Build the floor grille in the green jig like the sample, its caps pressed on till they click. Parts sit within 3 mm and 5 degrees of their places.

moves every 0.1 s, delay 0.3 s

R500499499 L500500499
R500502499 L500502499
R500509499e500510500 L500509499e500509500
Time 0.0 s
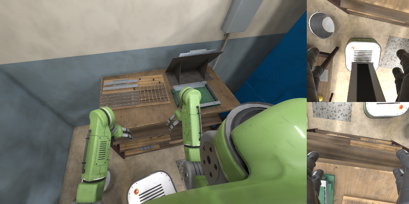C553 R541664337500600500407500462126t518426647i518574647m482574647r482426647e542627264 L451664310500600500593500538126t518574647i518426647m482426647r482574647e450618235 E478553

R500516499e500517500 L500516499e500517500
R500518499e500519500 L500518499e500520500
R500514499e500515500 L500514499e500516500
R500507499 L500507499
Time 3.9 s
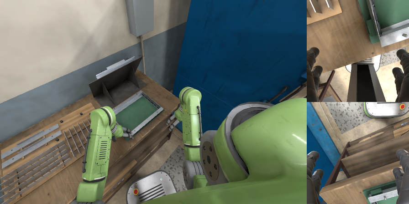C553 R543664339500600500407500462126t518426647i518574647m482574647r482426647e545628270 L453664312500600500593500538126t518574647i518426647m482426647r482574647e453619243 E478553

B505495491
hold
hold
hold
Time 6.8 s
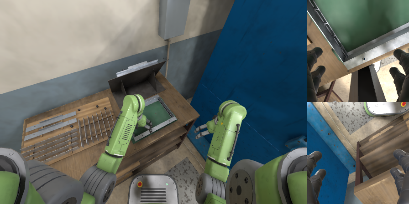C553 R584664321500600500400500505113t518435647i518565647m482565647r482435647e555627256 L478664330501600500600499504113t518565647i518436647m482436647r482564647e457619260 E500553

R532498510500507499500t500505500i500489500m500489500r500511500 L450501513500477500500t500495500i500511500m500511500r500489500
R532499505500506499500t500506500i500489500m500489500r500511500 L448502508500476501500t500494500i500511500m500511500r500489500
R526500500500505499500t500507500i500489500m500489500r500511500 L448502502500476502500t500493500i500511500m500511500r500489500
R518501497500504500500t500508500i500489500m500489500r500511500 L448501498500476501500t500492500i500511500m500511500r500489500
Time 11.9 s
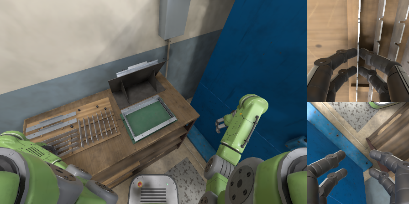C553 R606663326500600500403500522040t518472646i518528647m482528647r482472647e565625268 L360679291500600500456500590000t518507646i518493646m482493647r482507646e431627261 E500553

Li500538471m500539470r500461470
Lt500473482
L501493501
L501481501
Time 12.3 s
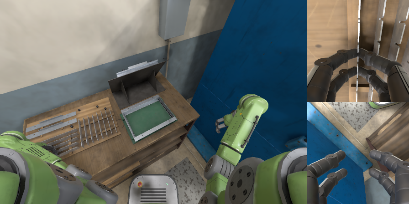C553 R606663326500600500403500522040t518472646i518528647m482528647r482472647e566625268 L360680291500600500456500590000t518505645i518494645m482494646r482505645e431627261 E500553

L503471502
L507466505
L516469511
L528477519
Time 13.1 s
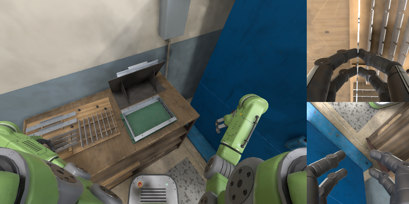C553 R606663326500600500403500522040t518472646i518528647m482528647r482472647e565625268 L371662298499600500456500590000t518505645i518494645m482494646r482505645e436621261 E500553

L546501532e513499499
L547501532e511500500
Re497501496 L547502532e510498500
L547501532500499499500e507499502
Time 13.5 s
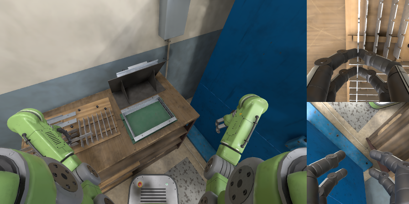C553 R606663326500600499403500522040t518472646i518528647m482528647r482472647e565625268 L390662311499600500454500589000t518505645i518494645m482494646r482505645e444622260 E500553

L547501532e505502505
L547501532e504502508
L547501532e504500509
L546500532e504499512
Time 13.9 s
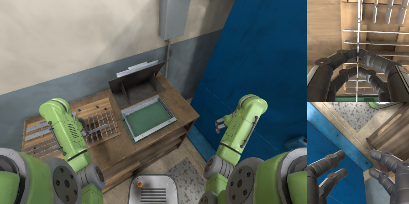C553 R606663326500600500403500522040t518472646i518528647m482528647r482472647e565626268 L407662323499600499454500589000t518505645i518494645m482494646r482505645e447622262 E500553

L546500532500499500500e504499515
L547501532e505500517
L547501532
L547501532501499499500
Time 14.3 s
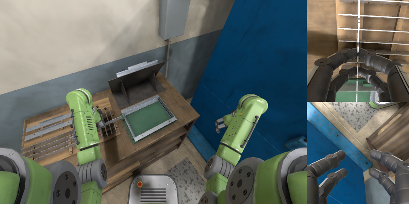C553 R606663326500600500403500522040t518472646i518528647m482528647r482472647e565626268 L429662338499600499453500588000t518505645i518494645m482494646r482505645e449621268 E500553

L547501532
L546501532
L547500532
L547500532
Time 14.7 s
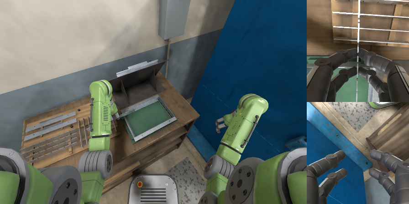C553 R606662326500600500403500522040t518472646i518528647m482528647r482472647e565625268 L447662349499600499452500588000t518505645i518494645m482494646r482505645e453621278 E500553

L547501532501499499500
L547501532
L544502531
L542505529
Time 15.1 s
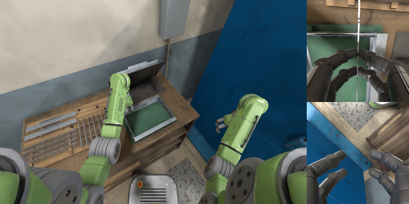C553 R606662326500600500403500522040t518472646i518528647m482528647r482472647e565625268 L469662364500600499452501588000t518505645i518494645m482494646r482505645e460619292 E500553

L534508524501499500500
L522511516
R501502501 L512510508
L505506503
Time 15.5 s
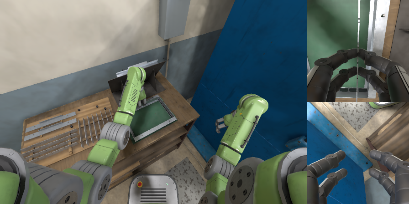C553 R605662326500600500403500522040t518472646i518528647m482528647r482472647e565625267 L484663374499600499451501587000t518505645i518494645m482494646r482505645e468615303 E500553

hold
hold
hold
hold
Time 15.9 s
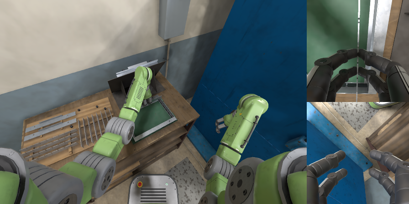C553 R605662326500600500403500522040t518472646i518528647m482528647r482472647e565625267 L488666377500600500451500587000t518505645i518494645m482494646r482505645e469615305 E500553

hold
L501502502
hold
L501502502
hold
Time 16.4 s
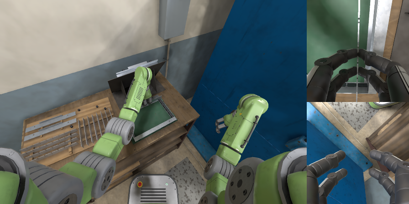C553 R605662326500600499403500522040t518472646i518528647m482528647r482472647e565625267 L488666377500600500451500587000t518505645i518494645m482494646r482505645e469615305 E500553

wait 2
L501503502499500500500
L501506502498500501500
L501507502
L501507502499500501500t500474483m500539469r500462471
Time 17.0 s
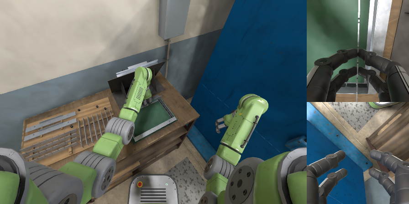C553 R605662326500600500403500522040t518472646i518528647m482528647r482472647e565625267 L488666377500600500451500587000t518505645i518494645m482494646r482505645e469615305 E500553

L501506501499500501500
L501506501499500501500
L501507501499500501500
L502507502
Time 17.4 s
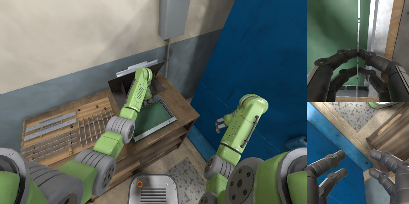C553 R605662326500600500403500522040t518472646i518528647m482528647r482472647e565625267 L488669377498600497451501587000t518505645i518494645m482494645r482505645e469615306 E500553

L503505503
L504504503
L504503503
L503503502
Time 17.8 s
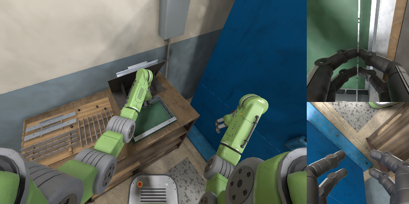C553 R605662326500600500403500522040t518472646i518528647m482528647r482472647e565625267 L488671377498600497451502587000t518505645i518494645m482494645r482505645e470615307 E500553

L502504502
L501506502501500499500
L501506502
L501506501501500499500
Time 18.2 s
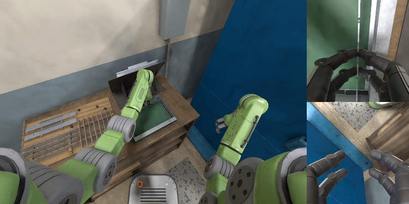C553 R606662326500600500403500522040t518472646i518528647m482528647r482472647e565625268 L489673377498600497451502587000t518505645i518494645m482494645r482505645e470615307 E500553

L500507500500500499500
L500507501
L501507502
L501506502
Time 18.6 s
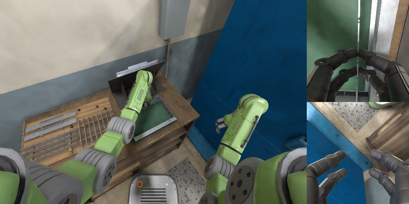C553 R606662326500600500403500522040t518472646i518528647m482528647r482472647e565625268 L489674377500600498451501587000t518505645i518494645m482494645r482505645e469617306 E500553

L501506501
L501506501
L501507501
L501506502500500500500
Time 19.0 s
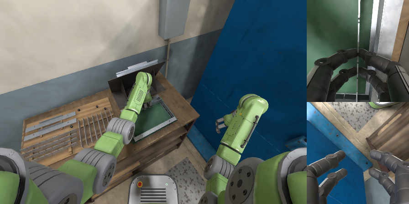C553 R605662326500600500403500522040t518472646i518528647m482528647r482472647e565625267 L488677377500600498451502587000t518505645i518494645m482494645r482505645e469618305 E500553

L501505502
hold
hold
Lt500486493i500522488m500522488r500478488
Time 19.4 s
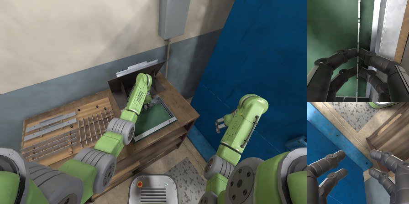C553 R605662326500600500403500522040t518472646i518528647m482528647r482472647e565625268 L488679377500600498451502587000t518505645i518494645m482494645r482505645e469618306 E500553

Lt500499500i500501500m500501500r500499500
L501502501t500501500i500499500m500499500r500501500
L501502501t500501500i500499500m500499500r500501500
Lt500502499i500499499m500499499r500501499
hold
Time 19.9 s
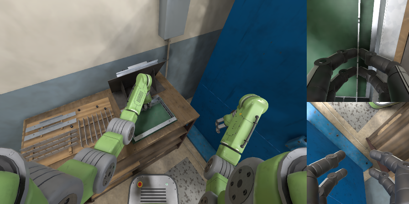C553 R605662326500600500403500522040t518472646i518528647m482528647r482472647e565625268 L488679377500600498451502587000t518507646i518492646m482492646r482507646e469618306 E500553

L501500502
L501489502
L499478500t500499500
L488474494i500499500m500499500r500501500
L475477488t500501501i500498501m500498501r500502501
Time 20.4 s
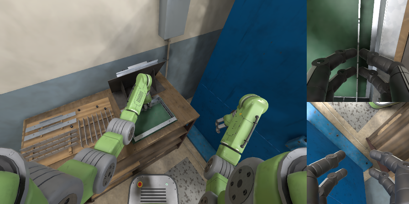C553 R605662326500600500403500522040t518472646i518528647m482528647r482472647e565625267 L488677377500600498451502587002t518509645i518491645m482491646r482508645e469618305 E500553

L464486482500501500500t500503501r500503501
L457495478t500503501i500498501m500498501
L453500476
L452501475
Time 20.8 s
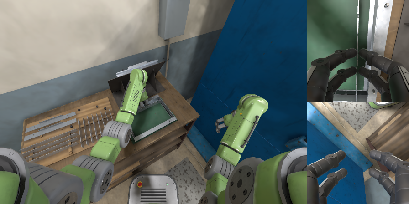C553 R605662326500600499403500522040t518472646i518528647m482528647r482472647e565625268 L476667371501600500452501588005t518510646i518490646m482490646r482510646e464619300 E500553

L452502475499501501500m500499500r500501500
L452502475i500499500
L452502475
L451502475
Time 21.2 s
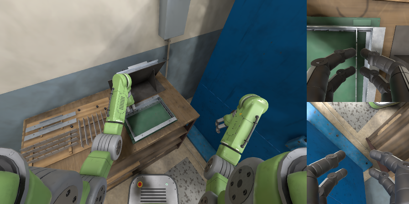C553 R606662326500600499403500522040t518472646i518528647m482528647r482472647e565625268 L458666361501600500452501588006t518511646i518489646m482489646r482511646e455623288 E500553

L451502475499501501500
L452502475
L452502475
L451502475
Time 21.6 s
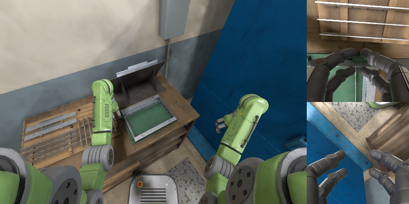C553 R606662326500600500403500522040t518472646i518528647m482528647r482472647e565625268 L434666348501600500453500588007t518511646i518488646m482488646r482512646e449624278 E500553

L451501475499501501500
L452501474
L452501474
L452502475
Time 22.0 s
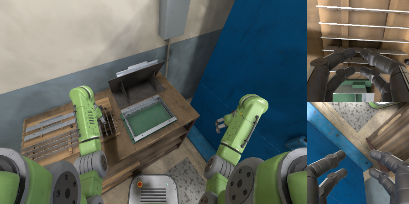C553 R606662326500600500403500522040t518472646i518528647m482528647r482472647e565625268 L415666339501600500454501589007t518511646i518488646m482488646r482512646e445623272 E500553

L451501475500501501500
L452501475
L452501475
L452501475
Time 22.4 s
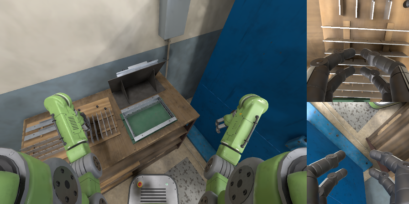C553 R606662326500600500403500522040t518472646i518528647m482528647r482472647e565625268 L391666326501600500455500589007t518511646i518488646m482488646r482512646e440622269 E500553

L452500475
L453500475500501501500
L455502476
L460504479
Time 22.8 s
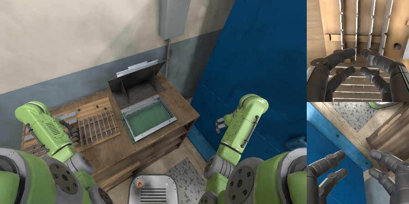C553 R606662326500600500403500522040t518472646i518528647m482528647r482472647e565625268 L372667316501600500455500589007t518511646i518488646m482488646r482512646e431620269 E500553

L471506485e480495499
L483508491e487496499
L493505496e493499499
hold
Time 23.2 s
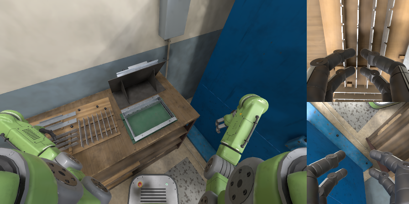C553 R606663326500600499403500522040t518472646i518528647m482528647r482472647e566626268 L354669306501600500456500590007t518511646i518488646m482488646r482512646e422618269 E500553

hold
hold
L501501501
hold
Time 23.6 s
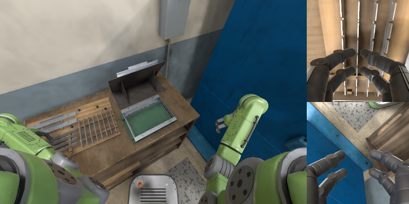C553 R606663326500600500403500522040t518472646i518528647m482528647r482472647e565626268 L353670306500600500456500590007t518511646i518488646m482488646r482512646e421618269 E500553

L501505501
L502514501
L502519501
L502519501
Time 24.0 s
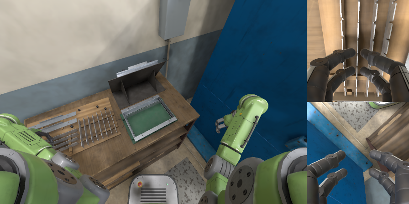C553 R606663326500600500403500522040t518472646i518528647m482528647r482472647e566626268 L353671306500600500456500590007t518511646i518488646m482488646r482512646e421618269 E500553

L502515501
L501510501
L501506501
hold
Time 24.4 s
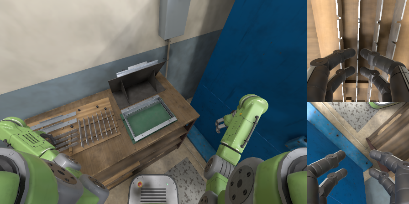C553 R606663326500600500403500522040t518472646i518528647m482528647r482472647e566626268 L353679306500600500456500590007t518511646i518488646m482488646r482512646e421621269 E500553

hold
hold
Lt500496500i500504500m500505500r500496500
hold
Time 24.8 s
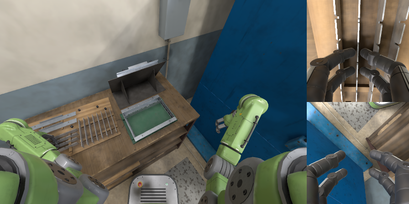C553 R606663326500600500403500522040t518472646i518528647m482528647r482472647e566626268 L353680306500600500456500590007t518511646i518488646m482488646r482512646e421622269 E500553

Li500504500
Lt500496500i500504500m500505500r500496500
Lt500501500i500504500m500500499r500496500
Lt500496498i500507497m500508496r500493497
Lt500484491i500523487m500525486r500477487
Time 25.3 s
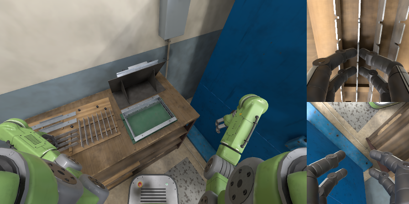C553 R606663326500600500403500522040t518472646i518528647m482528647r482472647e566626268 L353680306500600500456500590001t518508646i518491646m482492647r482508646e422622269 E500553

Lt500473484i500536474m500537474r500464474
Lt500471480i500539469m500540469r500461469
Lt500472481i500538470
Lm500539470r500462470
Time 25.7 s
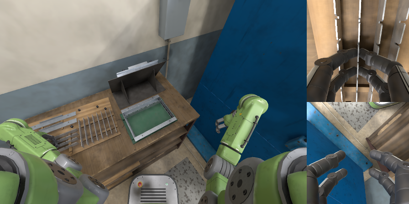C553 R606663326500600500403500522040t518472646i518528647m482528647r482472647e566626268 L353680306500600500456500590000t518506645i518494646m482494646r482506646e422622269 E500553

L501498500t500473482r500462471
hold
hold
L501499501
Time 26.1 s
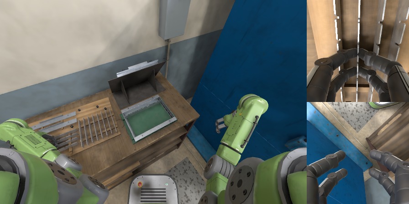C553 R606663326500600500403500522040t518472646i518528647m482528647r482472647e566626268 L353680305500600500456500590000t518505645i518494645m482494645r482505645e422622268 E500553

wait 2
L502490501
L502478501
L504469502
L510466505
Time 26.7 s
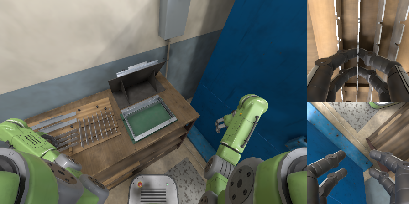C553 R606663326500600500403500522040t518472646i518528647m482528647r482472647e566626268 L353676305500600500456500590000t518505645i518494645m482494645r482505645e422621268 E500553

L522471511
L535480517
L545490521
L550497524499499499500
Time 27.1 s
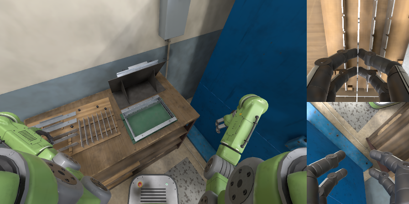C553 R606663326500600500403500522040t518472646i518528647m482528647r482472647e566626268 L358664307499600501456499590000t518505645i518494645m482494645r482505645e424617269 E500553

L552501525
L551501524
L551501524
L551502524500499499500
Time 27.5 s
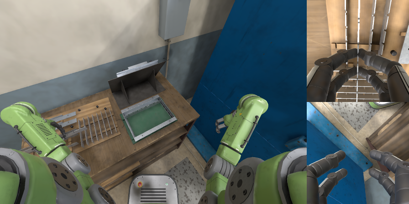C553 R606663326500600499403500522040t518472646i518528647m482528647r482472647e565626268 L380661318499600500455500589000t518505645i518494645m482494645r482505645e434618268 E500553

L551501524
L551501524
L552501525
L551502525
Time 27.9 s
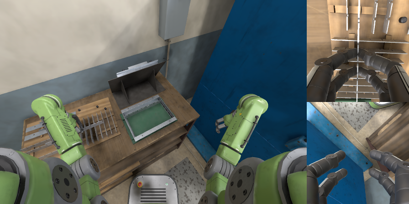C553 R606663326500600500403500522040t518472646i518528647m482528647r482472647e565626268 L399661326499600500454500589000t518505645i518494645m482494645r482505645e442620267 E500553

L551501524500499500500
L551501524
L551501524500499499500e508498508
L551500525e508497511
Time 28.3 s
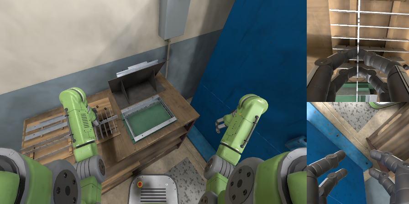C553 R606663326500600499403500522040t518472646i518528647m482528647r482472647e565626268 L423662338499600500453500588000t518505645i518494645m482494645r482505645e447621269 E500553

L551501524e509499513
L551502524e510501515
L551501524
L550501524500499499500
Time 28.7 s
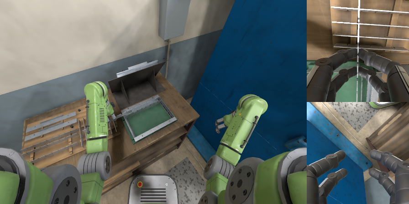C553 R606663326500600500403500522040t518472646i518528647m482528647r482472647e565626268 L445662348499600499453500588000t518505645i518494645m482494645r482505645e451621275 E500553

L551500525
L551500525
L550501524i500539470m500539472
L550502524501499500500
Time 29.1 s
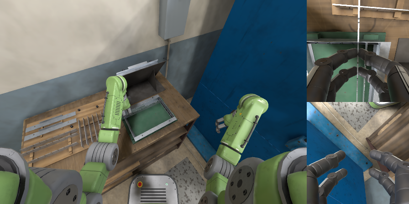C553 R606662326500600500403500522040t518472646i518528647m482528647r482472647e565625268 L466661358500600499452501588000t518505645i518494645m482494645r482505645e457620285 E500553

L547505523
L542509521
L529514515
L515516508
